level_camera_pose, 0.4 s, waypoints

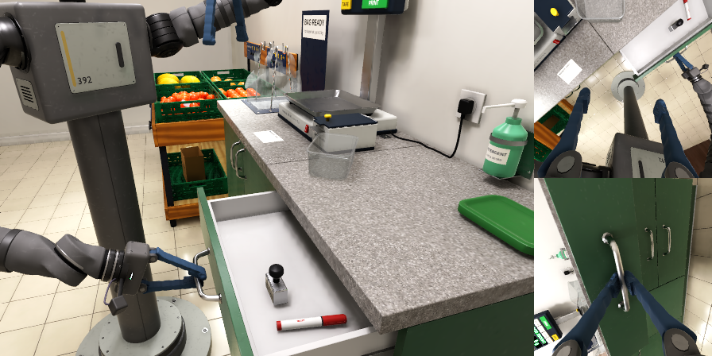R -151 513 590, 88 40 26, -38 92 -11, 3. L -102 52 938, 0 100 0, -51 0 -86, 124. Camera 544, 0 42 91, 100 1 0
R462628397588540526462592489003 L475513485500600500449500414124

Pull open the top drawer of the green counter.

R433629389588541526461591489000 L474513485500600500449500414124
